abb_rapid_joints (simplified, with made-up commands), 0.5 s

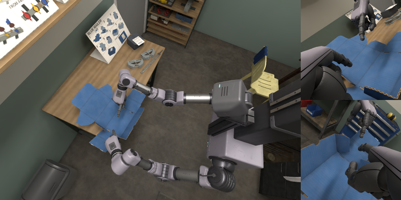R joints 65 -10 53 35 -107 -65, 656 -65 955, 0 2 -100, 3 100 2, 0, tips 33 78 96, 30 143 97, 5 40 64, -11 38 59, -27 35 56. L joints 34 6 105 44 -93 -22, 607 175 951, 17 -27 -95, -70 65 -31, 72, tips 15 12 123, 26 -105 125, 5 -44 74, -11 -40 66, -27 -37 59. Torso joints 357. Base. Camera 442 306 1940, 3 -43 -90, -95 -29 10
T_ROB_R: MoveAbsJ [64.9,-9.9,53.1,34.9,-107.0,-65.4], v10, fine, tool0;
T_ROB_R: g_MoveTo 0.0;
T_ROB_R: Set_thumb [32.8,77.9,95.6];
T_ROB_R: Set_index [30.3,142.7,96.8];
T_ROB_R: Set_middle [5.0,39.9,63.8];
T_ROB_R: Set_ring [-11.2,37.7,58.6];
T_ROB_R: Set_little [-26.6,35.2,55.6];
T_ROB_L: MoveAbsJ [34.0,6.4,104.9,43.7,-92.8,-22.4], v10, fine, tool0;
T_ROB_L: g_MoveTo 71.7;
T_ROB_L: Set_thumb [14.9,12.5,122.9];
T_ROB_L: Set_index [25.9,-104.8,124.5];
T_ROB_L: Set_middle [5.0,-43.7,74.4];
T_ROB_L: Set_ring [-11.3,-39.9,66.4];
T_ROB_L: Set_little [-27.0,-37.5,59.4];
Set_torso [357.2];
Set_base [0.0,0.0,0.0];

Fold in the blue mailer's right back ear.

T_ROB_R: Set_thumb [32.7,77.4,96.1];
T_ROB_R: Set_index [30.1,142.7,96.7];
T_ROB_R: Set_middle [5.0,39.9,63.4];
T_ROB_R: Set_ring [-11.5,37.7,58.5];
T_ROB_R: Set_little [-26.9,35.8,55.4];
T_ROB_L: MoveAbsJ [45.4,-1.9,87.0,40.6,-100.4,-43.4], v150, fine, tool0;
T_ROB_L: g_MoveTo 72.0;
T_ROB_L: Set_thumb [15.0,12.0,122.9];
T_ROB_L: Set_index [25.4,-105.0,124.5];
T_ROB_L: Set_middle [5.0,-43.7,74.3];
T_ROB_L: Set_ring [-11.2,-40.0,66.3];
T_ROB_L: Set_little [-26.9,-37.3,59.9];
